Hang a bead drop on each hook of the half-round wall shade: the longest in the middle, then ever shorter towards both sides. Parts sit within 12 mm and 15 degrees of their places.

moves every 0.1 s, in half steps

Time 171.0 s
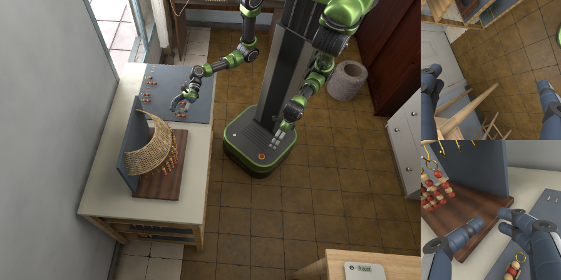C559 R453807482430542442442513580018t500482645i512517647m488517647e556789572 L591829444468585458551553568126t500575645i512426647m488426646e651778524

R443516597516516460500
R441516596516518460500
R438516594516518460500
R440514592516520460500
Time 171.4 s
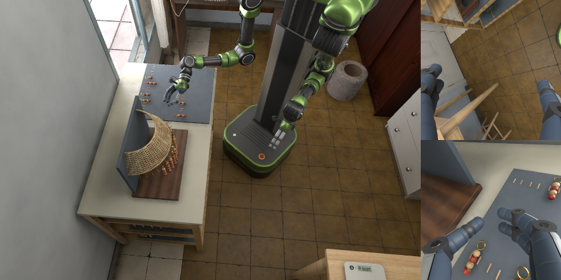C559 R442811499438563454454518587018t500482645i512517647m488517647e551789568 L591829444468585458551553568126t500575645i512426647m488426646e651778524

R440514592516520462500
R441512589516520462500
R443512589516520462500
R446510587516522462500
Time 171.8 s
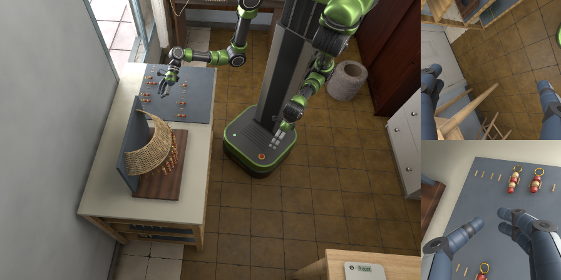C559 R432814516450581468470518593018t500482645i512517647m488517647e539789565 L591829444468585458551553568126t500575645i512426647m488426646e651778524

R448510587516522462500
R452510585516522462500
R453512583516522462500
R459514581517522464500
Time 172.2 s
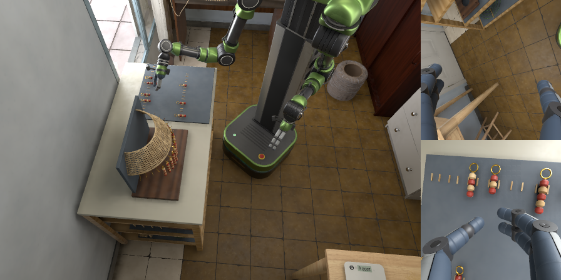C559 R423816532468593482487514598018t500482645i512517647m488517647e524787564 L591829444468585458551553568126t500575645i512426647m488426646e651778524

R461514576517522464500
R466516570516520462500
R470516564516520462500
R475514556513520466500
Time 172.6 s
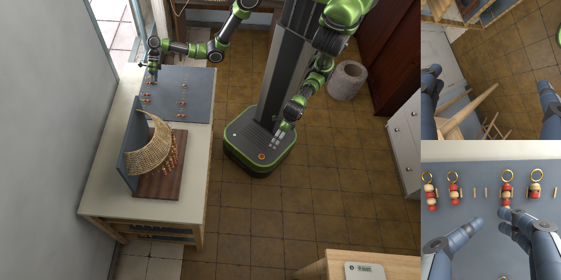C559 R417820544490599495502505600018t500482645i512517647m488517647e510782566 L591829444468585458551553568126t500575645i512426647m488426646e651778524

R482512545513518472500
R491506527508510482500
hold
hold
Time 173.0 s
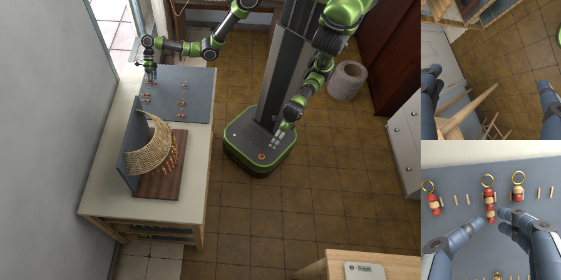C559 R415822549500600500509500600018t500482645i512517647m488517647e502779566 L591829444468585458551553568126t500575645i512426647m488426646e651778524

hold
hold
R502512499
R501524497
R502532499
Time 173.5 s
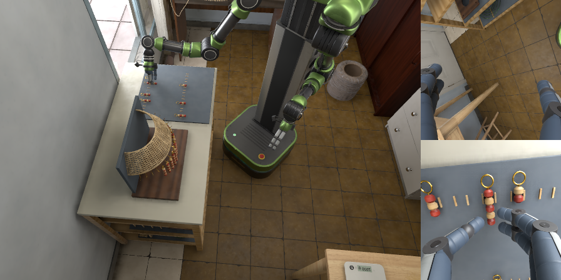C559 R415824549500600500509500600018t500482645i512517647m488517647e502779566 L591829444468585458551553568126t500575645i512426647m488426646e651778524

R502528499
R502522499
R502514499
R502506499
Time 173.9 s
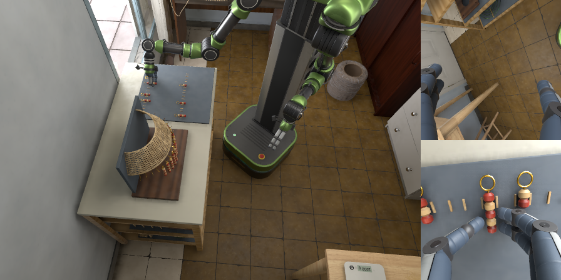C559 R415828549500600500508500600018t500482645i512517647m488517647e502779566 L591829444468585458551553568126t500575645i512426647m488426646e651778524

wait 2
Ri500499500m500499500
Rt500504499i500496499m500496499
Rt500505498
Ri500496499m500495499
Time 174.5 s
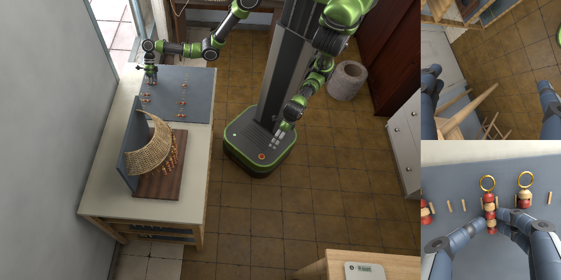C559 R415828549500600500508500600013t500485644i512514646m488515646e503779566 L591829444468585458551553568126t500575645i512426647m488426646e651778524

R504496499t500503499i500497499m500496499
R502488495
R488484491
R462488488t500503499
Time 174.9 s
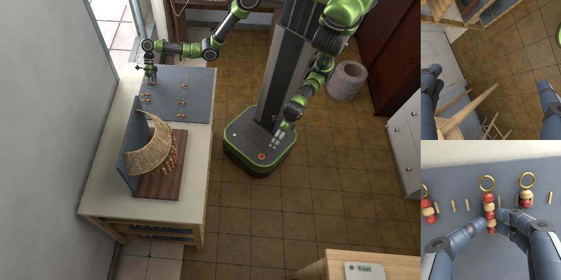C559 R414827548500600500508500600011t500486644i512514646m488514646e502779566 L591829444468585458551553568126t500575645i512426647m488426646e651778524

R456500490
R471512496
R489512500
R500498500
